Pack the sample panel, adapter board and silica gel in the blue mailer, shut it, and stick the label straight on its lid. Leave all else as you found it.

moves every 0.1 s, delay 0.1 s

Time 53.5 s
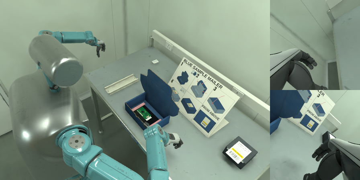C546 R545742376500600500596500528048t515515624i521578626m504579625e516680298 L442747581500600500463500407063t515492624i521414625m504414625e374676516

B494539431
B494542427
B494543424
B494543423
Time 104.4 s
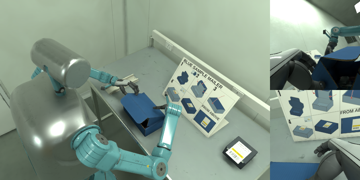C546 R542745441441562552581552529086t515496624i521598625m504597625e523722342 L500745468558563449428569502036t515479624i521427626m504428625e390707501

R493514503495505507500 L498498507497497504500
R494509500497502504500 L495494512496495506500
R495506498 L491490512494494508500
R497503499 L487484506493493509500t500501500m500499500
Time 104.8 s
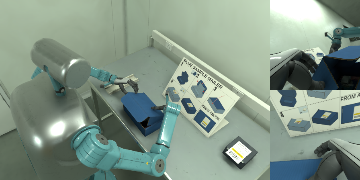C546 R540750442438560551576561520086t515496624i521598625m504597625e522723347 L499744471557564449423564495035t515478624i521427626m504429625e389704502

R498502499 L483476496493492510500m500499500
L480471487493492511500
Rt498501500 L481471481492492511500
Rt497501500 L488476475492493510500
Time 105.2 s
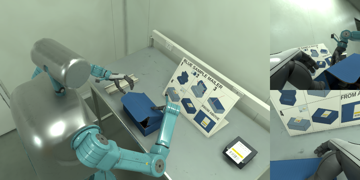C546 R539750442438560551576562520086t517496624i521598625m504597625e521723346 L491733469552568448416550480036t515479624i521428626m504428625e380696504

L502486465493494509500t500499500
Rt496501500 L516493457494494509500
L523498453494494508500
Rt495501500 L524499453494494508500e546533491
